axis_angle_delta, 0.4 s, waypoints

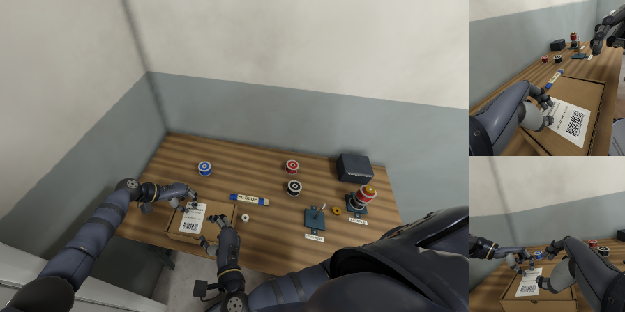R 363 -54 188, 77 33 -55, 58 -73 37, 42, tips 15 19 124, 23 75 125, 6 75 125, -10 40 66, -21 39 59. L 501 -26 100, -33 -26 -91, -27 95 -17, 16, tips 10 -30 125, 24 -61 125, 7 -61 125, -10 -40 66, -21 -39 59. Base. Head -24 50. Camera 121 -33 802, 59 -26 -77, -41 -91 0

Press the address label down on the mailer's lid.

right position: -0.3 -0.1 0.6; rotation: 0.26 -0.16 0.95 1.5; gripper: 4.3; thumb: 0.0 0.0 0.0; index: 0.0 0.0 0.0; middle: 0.0 0.0 0.0; ring: 0.0 0.0 0.0; little: 0.1 0.0 0.0
left position: 0.0 0.9 -1.6; rotation: -0.80 0.38 -0.47 0.3; gripper: 1.3; thumb: 0.5 -0.2 -0.1; index: 0.0 0.0 0.0; middle: 0.0 -0.1 0.0; ring: 0.0 0.0 0.0; little: 0.0 0.0 0.0
base: 0.0 0.0 0.0
